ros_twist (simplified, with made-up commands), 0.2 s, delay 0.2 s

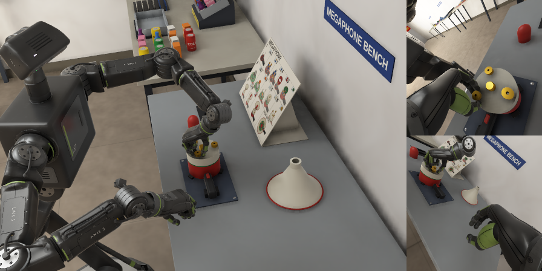R 448 -224 202, 14 15 -98, 70 68 21, 19, tips 15 30 124, 24 64 125, 6 64 125, -10 40 66, -21 39 59. L 441 168 123, 0 0 -100, 94 -33 0, 22, tips 14 -25 124, 25 -63 126, 6 -63 125, -10 -43 56, -22 -42 51. Base. Camera 683 -1133 1163, -13 80 -59, 99 10 -8

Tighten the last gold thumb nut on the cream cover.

right_twist: {linear: {x: 0.000, y: 0.000, z: 0.000}, angular: {x: 0.00, y: 0.00, z: 0.00}}
right_gripper: {position: 0.020}
right_thumb: {thumb_x: 0.000, thumb_y: 0.000, thumb_z: 0.000}
right_index: {index_x: 0.000, index_y: 0.000, index_z: 0.000}
right_middle: {middle_x: 0.000, middle_y: 0.000, middle_z: 0.000}
right_ring: {ring_x: 0.000, ring_y: 0.000, ring_z: 0.000}
right_little: {little_x: 0.000, little_y: 0.000, little_z: 0.000}
left_twist: {linear: {x: -0.002, y: -0.001, z: 0.000}, angular: {x: -0.01, y: 0.02, z: 2.02}}
left_gripper: {position: 0.031}
left_thumb: {thumb_x: 0.002, thumb_y: -0.009, thumb_z: 0.000}
left_index: {index_x: -0.003, index_y: 0.009, index_z: 0.002}
left_middle: {middle_x: 0.000, middle_y: 0.006, middle_z: 0.001}
left_ring: {ring_x: 0.000, ring_y: -0.001, ring_z: 0.016}
left_little: {little_x: 0.000, little_y: 0.002, little_z: 0.007}
cmd_vel: {linear: {x: 0.000, y: 0.000}, angular: {z: 0.00}}
